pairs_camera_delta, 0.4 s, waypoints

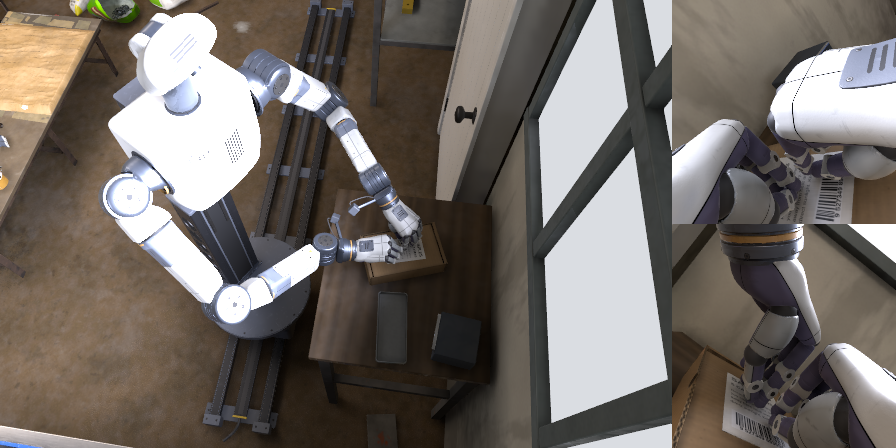R 179 83 1489, 72 32 62, 70 -35 -63, 0, tips 14 41 124, 17 51 126, 7 44 70, -10 40 62, -22 40 56. L 202 60 1503, 22 63 74, -61 -50 61, 0, tips 14 -43 123, 22 -51 126, 4 -50 125, -13 -51 122, -27 -52 110. Base. Camera 1435, -3 -47 -88

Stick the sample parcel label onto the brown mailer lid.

R: position x=-1 y=+2 z=+2 rotation rx=+0.0 ry=-0.2 rz=+0.1 thumb thumb_x=+1 thumb_y=+3 thumb_z=-1 index index_x=+1 index_y=-4 index_z=-2 middle middle_x=+0 middle_y=+0 middle_z=-1 ring ring_x=+0 ring_y=+1 ring_z=-2 little little_x=+0 little_y=+0 little_z=+0 | L: position x=+0 y=+2 z=+4 rotation rx=+0.1 ry=-0.1 rz=+0.1 grip=+1 thumb thumb_x=+2 thumb_y=-13 thumb_z=-6 index index_x=-1 index_y=+9 index_z=-4 middle middle_x=+1 middle_y=+5 middle_z=-2 ring ring_x=+0 ring_y=+0 ring_z=+0 little little_x=+0 little_y=+0 little_z=+0 | base forward=+0 left=+0 turn_left=+0.0
